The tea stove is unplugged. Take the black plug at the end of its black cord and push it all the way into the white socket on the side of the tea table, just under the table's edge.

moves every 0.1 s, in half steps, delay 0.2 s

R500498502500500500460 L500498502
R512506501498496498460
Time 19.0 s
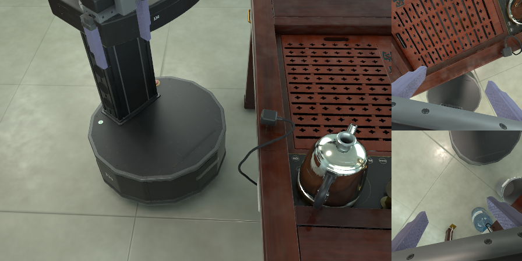C550 R458631415500600500567500574110e405533473 L560616458500600500433500426110e517538530

R530520501498492496460
R552530500497488494460
R573538498495484493460
R583542497495484493467
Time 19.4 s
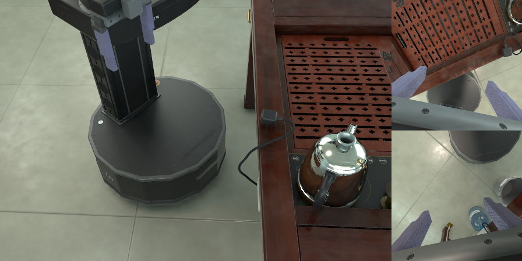C550 R465636414503600499563499578089e407533469 L560616458500600501433500426110e517538530

R585540497495486491500
R587536498497486492500
R589536498497486492500
R589536496495486491500
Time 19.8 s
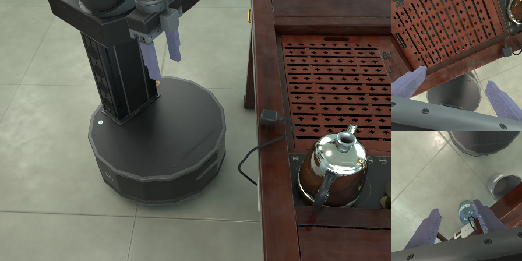C550 R484645414508600497553498584056e416535455 L560616458500600500433500426110e517538530

R587534496495486491500
R589534496495486491500
R589534496495486491500
R587534496495486491500
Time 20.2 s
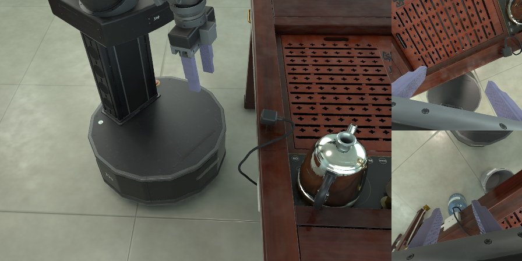C550 R504653412514599496544498590056e428541443 L560616458500600500433500426110e517538530

R589534496495486491500
R589536496495484489500
R587538496495482489500
R575534494493482489500
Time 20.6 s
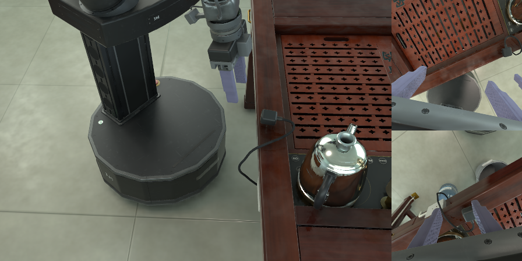C550 R524662412520598495533498594056e442549434 L560616458500600500433500426110e517538530

R555526496493484491500
R532514498497488494500
R512504497
R500500500498500498500
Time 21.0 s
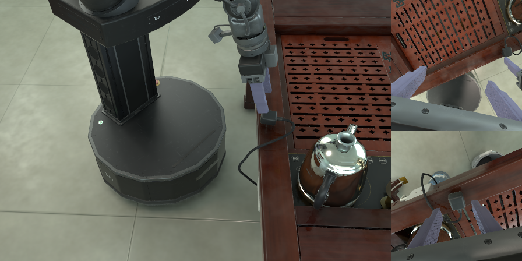C550 R537668411526596495521500598056e450555430 L561616458500600500433500426110e517538530

hold
hold
R500508500502500504500
R502522500501502508500
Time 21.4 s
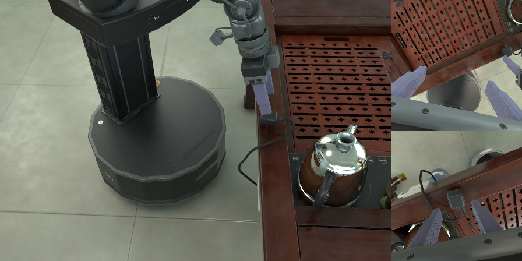C550 R537668411527596494521500598056e450555430 L560616458500600501433500426110e517538530

R504530502501502510500
R502532502501502510500
R502532502501500506500
R502532500500500502465
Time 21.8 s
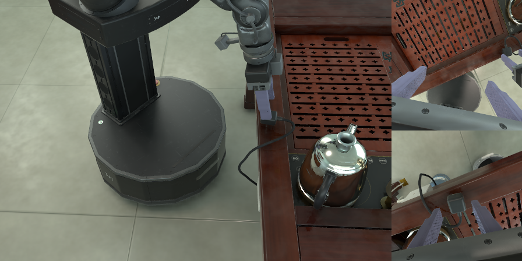C550 R538675411519598495523500597056e456560429 L561616458500600501433500426110e517538530

R502526498
R502514500500500500500
hold
hold
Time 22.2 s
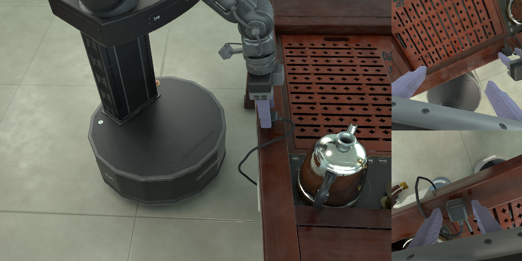C550 R538680410519598495523500597048e459563428 L560616458500600501433500426110e517538530

hold
hold
hold
hold
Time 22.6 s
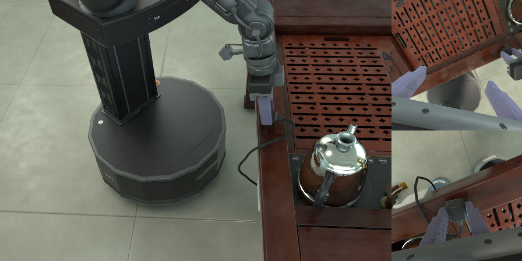C550 R538680410518598495522500597033e459563428 L560616458500600501433500426110e517538530

R498498504
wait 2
R498494502
R490474501
R480458500500502500500
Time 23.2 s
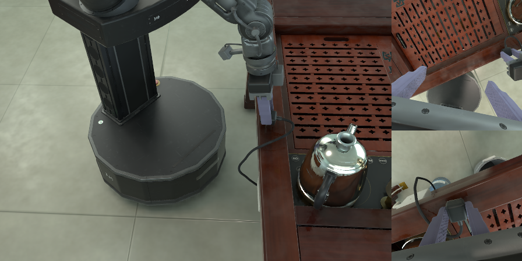C550 R538680411519598495522500597033e458563428 L561616458500600501433500426110e517538530

R469464492506508499500
R463480488514514498500
R471492489520520498500
R481498490523524497500
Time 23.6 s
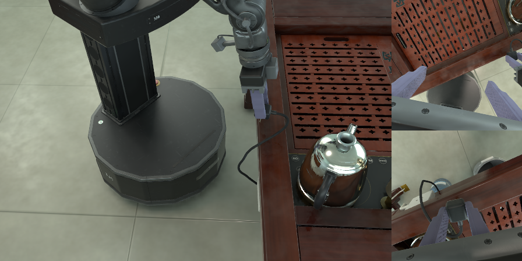C550 R532673409519598499528495596033e451559428 L560616458500600500433500426110e517538530

R487502490525528497500
R487504490525528497500
R487504492525526495500e475526473
R485504490525526495500e473528473
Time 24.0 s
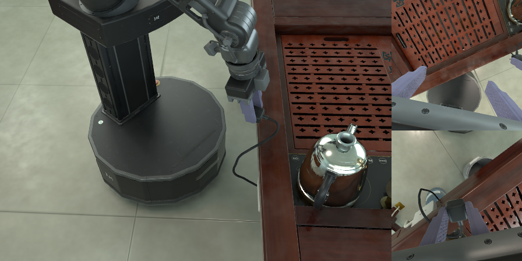C550 R529674407523596513546477586033e446562423 L560616458500600501433500426110e517538530

R487504490525528497500e477526475
R487506490525528497500
R485508490525526497500
R485508490525526495500
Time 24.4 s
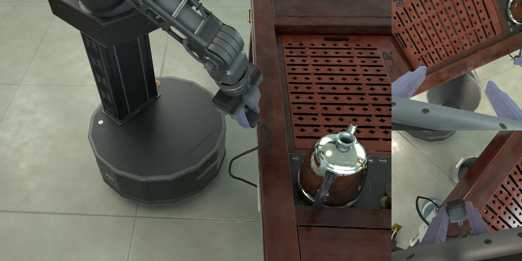C550 R526675404530592526562461568033e440568418 L560616458500600500433500426110e517538530

R487510490525528495500
R487510490525528497500
R487510490525526497500
R487510488523526497500
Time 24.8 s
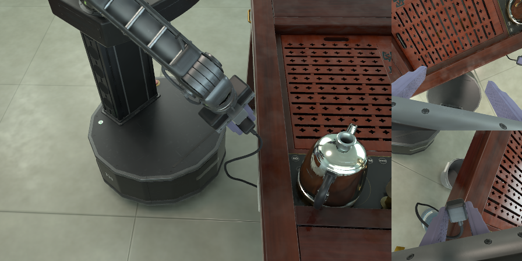C550 R523678402539585536573448545033e435574414 L560616458500600501433500426110e517538530

R485514490525526497500
R487514490525528497500
R487514490525528495500
R489514491523526495500
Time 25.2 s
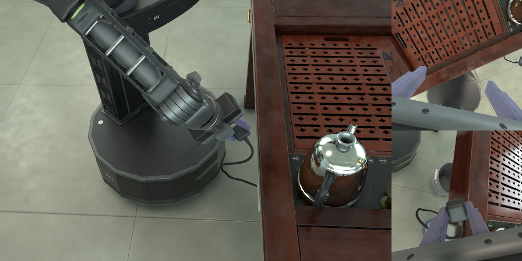C550 R520681399549576542578440518033e430580410 L560616458500600501433500426110e517538530

R489514491525526497500
R489514489525528497500
R489518489525528497500
R489518491525526497500
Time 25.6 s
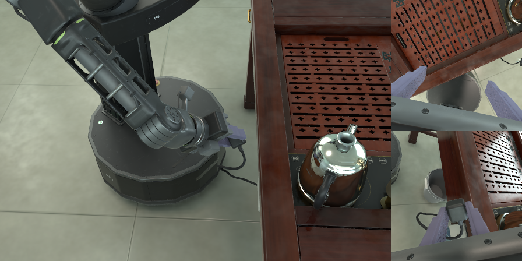C550 R517685396560567544577437490033e424587408 L560616458500600501433500426110e517538530

R491518489523526497500
R491518489523528497500
R491518489525528495500
R493518489525526495500
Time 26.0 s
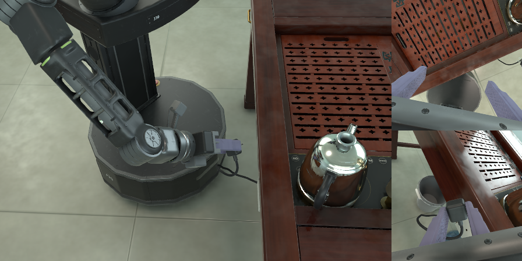C550 R515689393571557542570439463033e418595407 L560616458500600501433500426110e517538530

R495518489525526497500
R495520489525528497500
R495520489523528497500
R495520489523528497500
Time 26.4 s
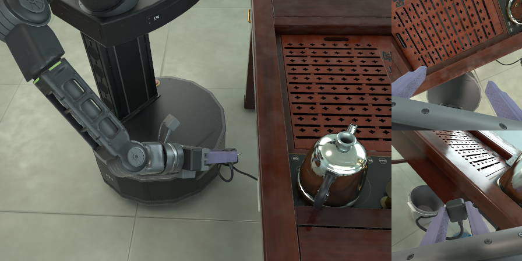C550 R514694390581547536558447438033e413603407 L560616458500600501433500426110e517538530

R497520490525526497500
R499520488525526495500
R501520488525528495500
R501522490525528497500
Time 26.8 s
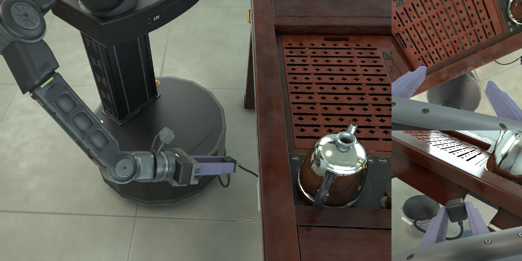C550 R513699387589538526542459419033e409611408 L560616458500600501433500426110e517538530

R501522490523526497500
R501522488523528497500
R504520486525528497500
R507520489525526497500
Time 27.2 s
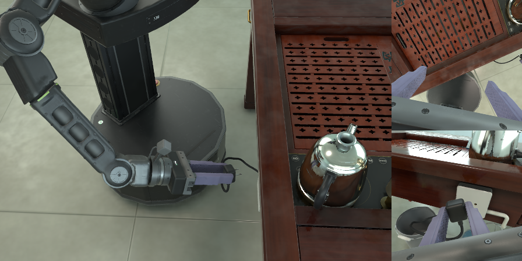C550 R514704384594532513522475406033e405619410 L560616458500600501433500426110e517538530

R508522487525528497500
R508522487523528497500
R505516491519522496500
R505512494514516498500
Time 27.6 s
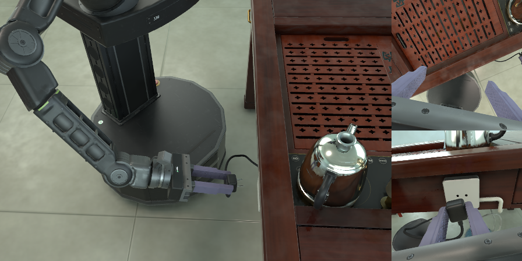C550 R515710381596528499501493400033e403627412 L560616458500600501433500426110e517538530

hold
R502500500502502500500
hold
R500498502
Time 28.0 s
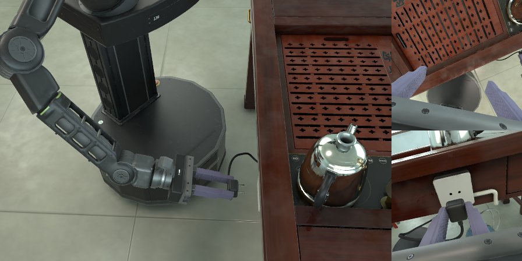C550 R516711379596527494494500400033e402630413 L560616458500600501433500426110e517538530

R500496502
R510496501500500498500
R522494500500500496500
R524494501
R520496500500502498500
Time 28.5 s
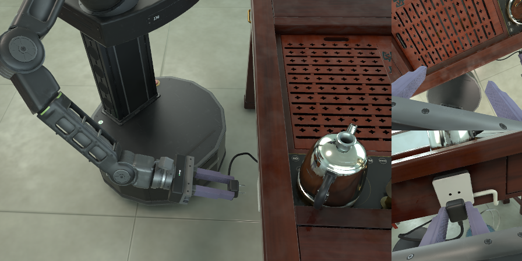C550 R518711379596527494494500400033e404631413 L560616458500600501433500426110e517538530

R518498502
R518496502e510510499
R514496500e508508499
R512498501e508506499
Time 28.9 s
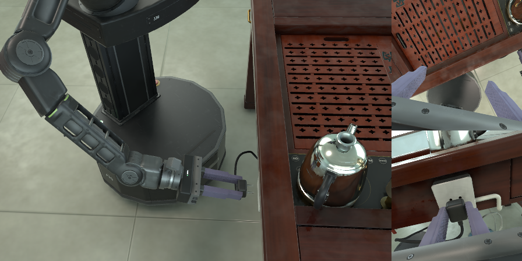C550 R522711379597525494493501400033e406633413 L560616458500600501433500426110e517538530

R510498501e510504499
R510498501e510504499
Re506504499
R504496502
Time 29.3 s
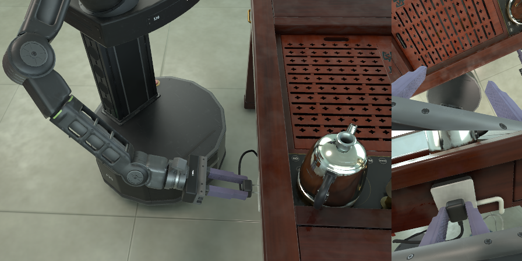C550 R525711379597525494493501400033e407634413 L560616458500600501433500426110e517538530

hold
hold
R508496501500500498500
R514496502
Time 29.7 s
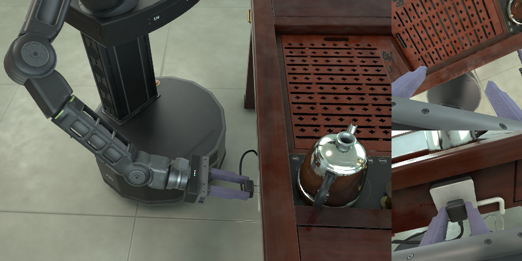C550 R525711379596526494493501400033e407633413 L560616458500600501433500426110e517538530

R518496502
R522496500
R526496501
R526496501498500496500 L500500502
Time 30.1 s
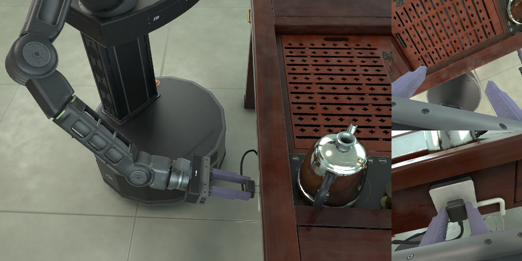C550 R527711379596526494493501400033e409634413 L560616458500600501433500426110e517538530

R532496500 L500500502
R536494500
R536494500
hold
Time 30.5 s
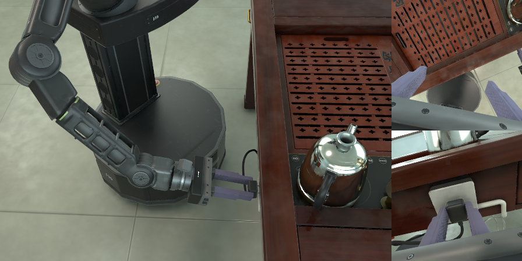C550 R528711379597525494494501400033e411635412 L560616458500600501433500426110e517538530

L504500502
R530496501500500498500
hold
R528496501 L500500500
hold
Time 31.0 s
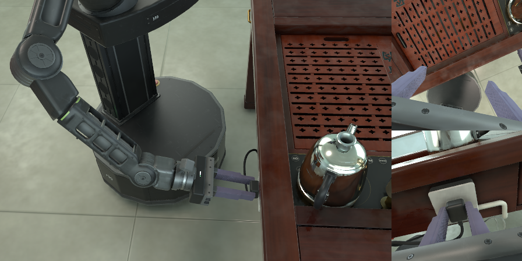C550 R529711379597525494493501400033e411635412 L560616459500600500433500426110e517538530

R518496502
R510496503500500500500
R502496502 L502500502
R498496504
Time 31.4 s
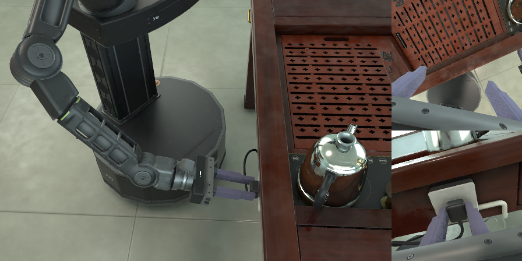C550 R529711379597525494493501400033e411635412 L560616458500600501433500426110e517538530

L500498504
R496496504 L498498504
hold
L498498502
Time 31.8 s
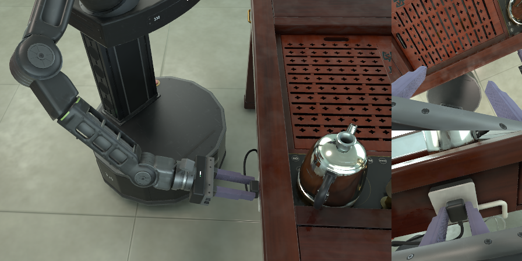C550 R529711379597525494493501400033e410634412 L561616458500600501433500426110e517538530

hold
hold
R500496502500500500511 L501498506
hold
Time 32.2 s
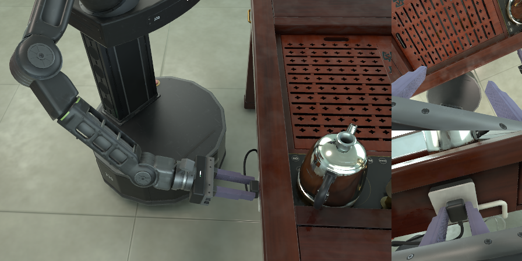C550 R529711379597525494493501400033e410634412 L560616458500600501433500426110e516538530

hold
L500500502
hold
R498498502
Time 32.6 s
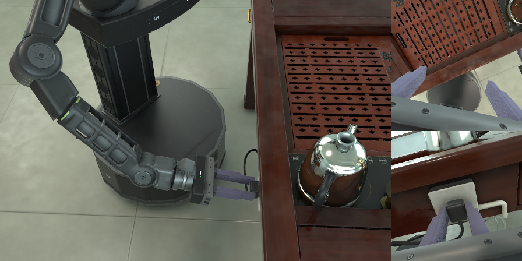C550 R529711379597525494493501400040e410634412 L560616458500600501433500426110e516538530

R496500502500500500526
R486498502
R471494505
R453492505
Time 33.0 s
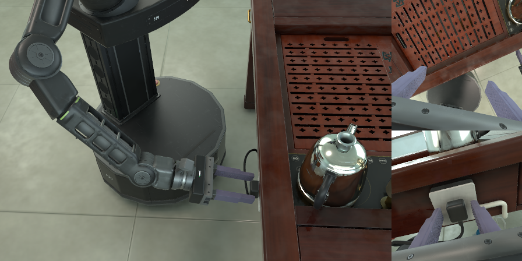C550 R527711379597525494493502400062e409634412 L560616458500600501433500426110e517538530

R439492505 L500498504
R437490507
R441490507
R453492505
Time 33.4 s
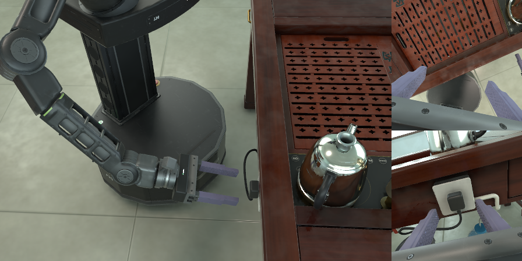C550 R515709379597525494493501400070e400630414 L560616458500600501433500426110e517538530

R468494502
R483496504
hold
hold
